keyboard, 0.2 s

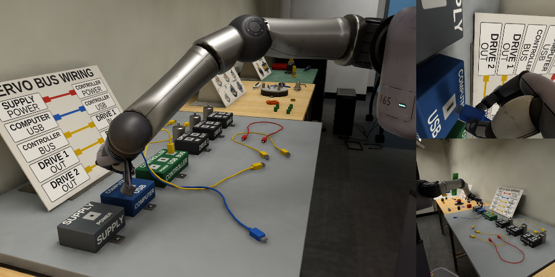R -182 305 706, 25 69 68, -94 1 33, 6, tips 13 26 104, 13 50 106, 6 38 52, -8 37 47. Base. Camera 1209, 0 31 95, 100 0 0

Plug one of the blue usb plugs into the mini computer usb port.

> a1 f5 q1 x6
